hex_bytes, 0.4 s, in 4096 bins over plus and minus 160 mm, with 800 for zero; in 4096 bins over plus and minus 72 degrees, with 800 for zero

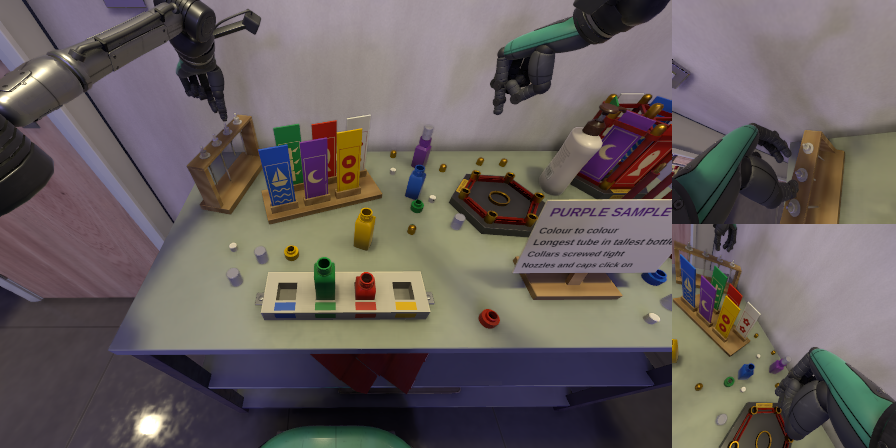R 284 215 457, 0 100 0, -49 0 87, 0, tips 21 44 80, 17 48 125, 6 43 74, -10 40 66, -22 39 60. L -261 287 598, 0 100 0, 50 0 -86, 33, tips 15 -23 125, 24 -70 125, 6 -70 125, -10 -41 66, -22 -39 60. Base. Head 0 40. Camera 1278, 0 75 66, 100 0 0

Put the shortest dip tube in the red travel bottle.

800800800800800800FFF8008008008008008008008008008008008008008008008007FE836800800800ADB8007DA80080081A80080082A7F9800800800800800800800800800800800
